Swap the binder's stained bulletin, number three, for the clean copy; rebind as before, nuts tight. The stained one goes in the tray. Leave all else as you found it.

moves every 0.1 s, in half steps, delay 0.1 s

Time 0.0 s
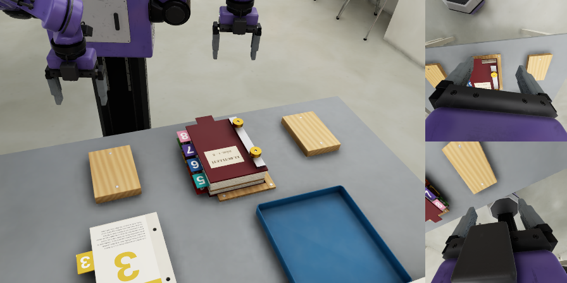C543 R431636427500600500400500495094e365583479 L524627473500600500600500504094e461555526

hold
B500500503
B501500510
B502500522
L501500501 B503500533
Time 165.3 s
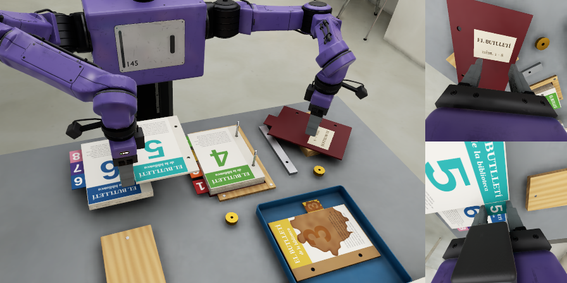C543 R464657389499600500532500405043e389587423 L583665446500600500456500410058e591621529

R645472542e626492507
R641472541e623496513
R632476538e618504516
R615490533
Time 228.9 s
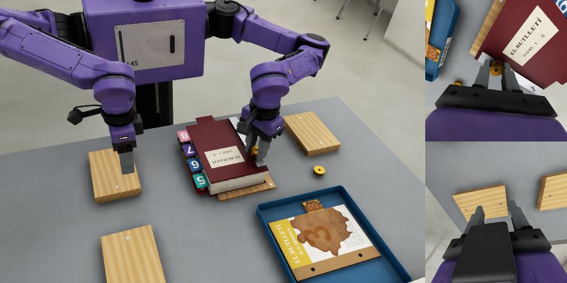C543 R460657399500600500532500405058e382585426 L539663415500600500434501575028e580627485

hold
hold
L500500500500454500512e501492501
L500500500500408500500
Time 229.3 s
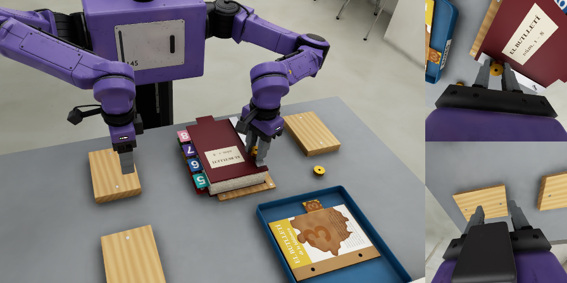C543 R460657399500600500532500405058e382585426 L539663415500600500435501576030e580628485

L500500500500370500500e504468504
L500498500500354500500
L500498500500348500500e503464506
L501500501500346500500
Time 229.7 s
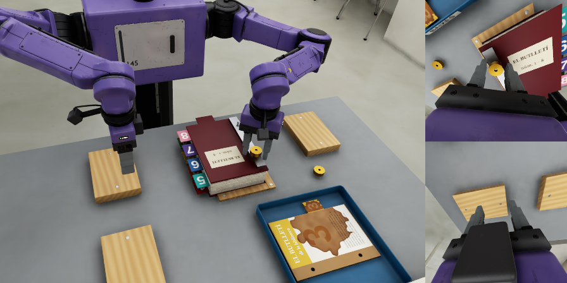C543 R460657399500600500532500405058e382585426 L539663415500600500402500521040e580624486

L500500500500344500500
L500500500500344500500e500460506
L500498500500344500500
L500498500500344500500e499462507
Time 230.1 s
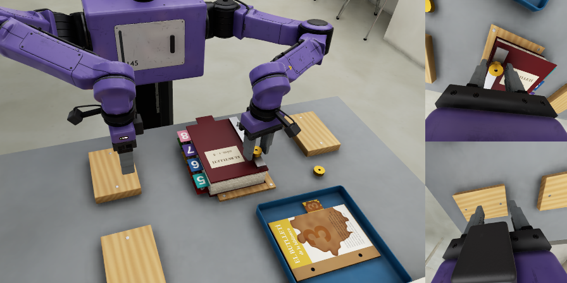C543 R460657399500600500532500405058e382585426 L539663415500600500418500442040e580617487

L500498500500344500500
L500500500500344500500e496464504
L500500500500346500500
L500500500500346500500e494466503
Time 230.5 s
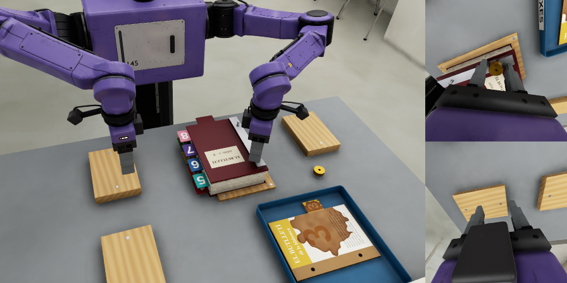C543 R460657399500600500532500405058e382585426 L539663415500600500487500401040e580611488

L500500500500346500500
L500500500500344500500e490462502
L501500501500344500500
L501498501501344499500e489462503
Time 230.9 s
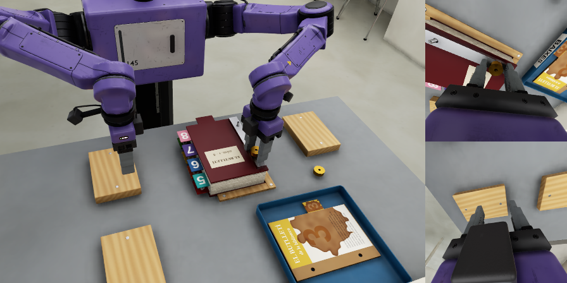C543 R460657399500600500532500405058e382584426 L539663415500600500564500423040e579605488

L501498501500344500500
L500498500500344500500
L500500500500344500500e483458503
L500500500500344500500
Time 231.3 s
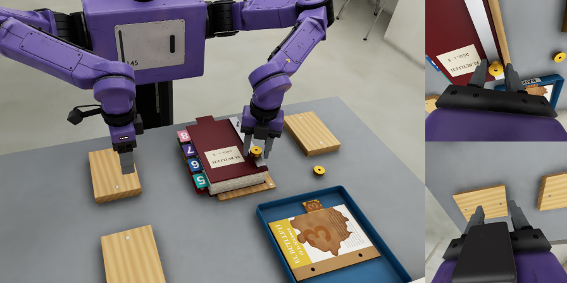C543 R460657399500600500532500405058e382584426 L539663415500600500600500496040e577599489

L500500500500346500500e479460499
L500498500500346500500
L500498500500344500500e475456500
L500498500500344500500
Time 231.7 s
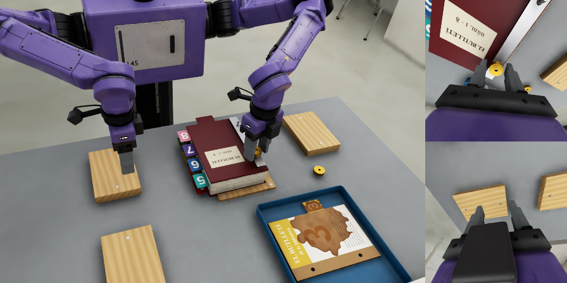C543 R460657399500600500532500405058e382585426 L539663415500600500571500570040e574592489

L500500500500344500500e469454501
L500500500500352500500
L501500501500390500500
L501500501500442500460
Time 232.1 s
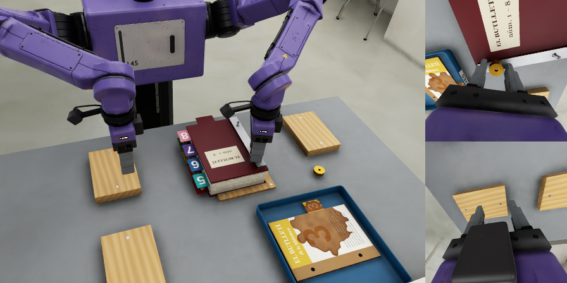C543 R460657399500600500532500405058e382585426 L539663415500600500498500600040e569585489

L500500500500518500500e507508501
L500500500500582500500
L500500500500624500500e534546499
L500500500500644500500
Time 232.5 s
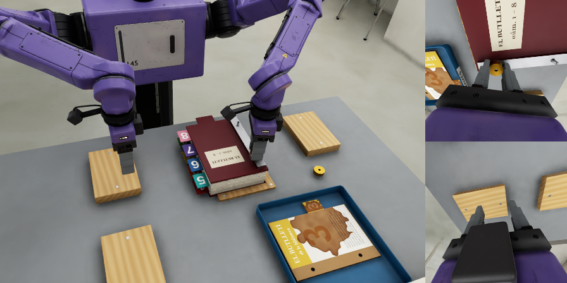C543 R460657399500600500532500405058e382585426 L539663415500600500505500600029e568583489

L500500500500652500500e534552499
L500500500500654500500
L500500500500656500500e528550499
L500500500500656500500
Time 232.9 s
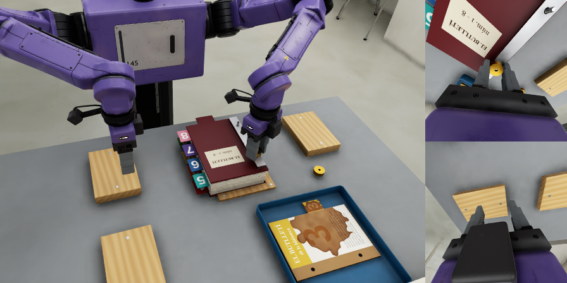C543 R460657399500600500532500405058e382585426 L539663415500600500575500566029e573591489

L500500500501656501500e521548498
L500500500501654501500
L500500500501654501500e518548498
L500500500500656503500
